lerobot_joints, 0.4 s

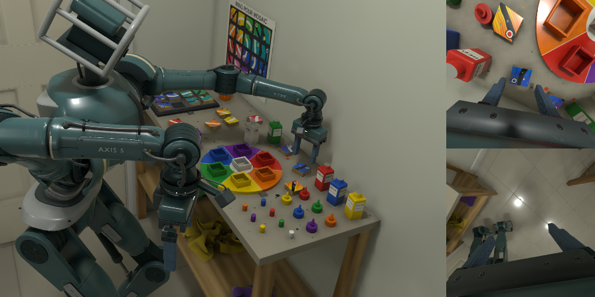R joints 1 130 6 102 131 -88 13, 361 -411 301, 0 0 -100, 0 -100 0, 110. L joints 84 35 -82 49 -97 90 -112, 611 338 65, 0 1 -100, -81 59 1, 60. Torso joints 329. Base. Camera 512 -1056 923, -11 84 -53, 98 17 7
{"right_j1.pos": 1.4, "right_j2.pos": 130.3, "right_j3.pos": 5.9, "right_j4.pos": 102.2, "right_j5.pos": 130.8, "right_j6.pos": -88.0, "right_j7.pos": 13.1, "right_grip.pos": 100, "left_j1.pos": 83.8, "left_j2.pos": 34.6, "left_j3.pos": -82.4, "left_j4.pos": 49.0, "left_j5.pos": -97.0, "left_j6.pos": 89.9, "left_j7.pos": -112.0, "left_grip.pos": 55, "t1.pos": 328.6, "forward.pos": 0.0, "left.pos": 0.0, "turn_left.pos": 0.0}

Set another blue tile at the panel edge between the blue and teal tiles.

{"right_j1.pos": 1.4, "right_j2.pos": 130.3, "right_j3.pos": 5.9, "right_j4.pos": 102.2, "right_j5.pos": 130.9, "right_j6.pos": -88.0, "right_j7.pos": 13.1, "right_grip.pos": 100, "left_j1.pos": 82.9, "left_j2.pos": 34.9, "left_j3.pos": -82.5, "left_j4.pos": 49.2, "left_j5.pos": -97.2, "left_j6.pos": 88.6, "left_j7.pos": -111.7, "left_grip.pos": 55, "t1.pos": 328.7, "forward.pos": -0.1, "left.pos": -0.2, "turn_left.pos": 0.0}
